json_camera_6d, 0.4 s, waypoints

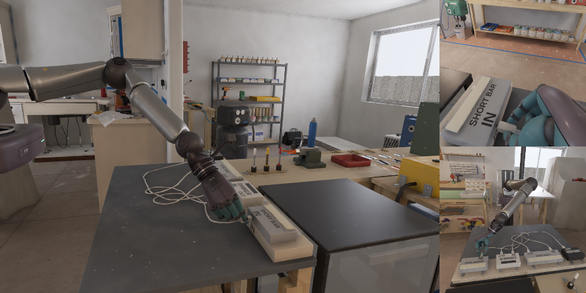R 61 181 692, 51 80 32, 22 24 -95, 1, tips 13 36 123, 16 58 126, 7 45 63, -10 43 56, -22 42 51. Base. Camera 394, 3 -97 -25
{"arm": {"position": [0.061, 0.181, 0.692], "rotation": [0.831, -0.553, 0.051, 0.219, 0.242, -0.945], "gripper": 0.001, "thumb": [0.013, 0.036, 0.123], "index": [0.016, 0.058, 0.126], "middle": [0.007, 0.045, 0.063], "ring": [-0.010, 0.043, 0.056], "little": [-0.022, 0.042, 0.051]}, "base": [0.000, 0.000, 0.000]}

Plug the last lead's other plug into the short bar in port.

{"arm": {"position": [0.070, 0.179, 0.700], "rotation": [0.824, -0.564, 0.055, 0.229, 0.243, -0.943], "gripper": 0.000, "thumb": [0.018, 0.064, 0.111], "index": [0.022, 0.027, 0.110], "middle": [0.007, 0.045, 0.062], "ring": [-0.011, 0.043, 0.056], "little": [-0.021, 0.042, 0.051]}, "base": [0.000, 0.000, 0.000]}
